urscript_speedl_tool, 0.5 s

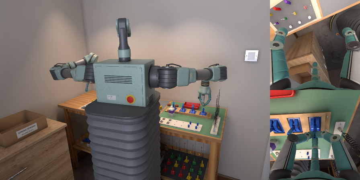R 507 547 1315, 0 100 0, 48 0 -88, 5, tips 0 -11 145, 9 5 145, -8 5 146. L -337 408 1425, 0 100 0, 93 0 -37, 142, tips 0 82 147, 71 -41 147, -71 -41 147. Base. Camera 1446, -1 30 96, 100 5 0

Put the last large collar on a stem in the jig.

speedl(in_tool([-0.001, -0.001, 0.007, 0.00, 0.00, 0.00]), a=5) # right
rq_move(255) # right
set_thumb([0.000, 0.000, 0.000]) # right
set_index([0.000, 0.000, 0.000]) # right
set_middle([0.000, 0.000, 0.000]) # right
speedl(in_tool([0.000, 0.000, 0.000, 0.00, 0.00, 0.00]), a=5) # left
rq_move(0) # left
set_thumb([0.000, 0.000, 0.000]) # left
set_index([0.000, 0.000, 0.000]) # left
set_middle([0.000, 0.000, 0.000]) # left
set_base([0.000, 0.000, 0.000])
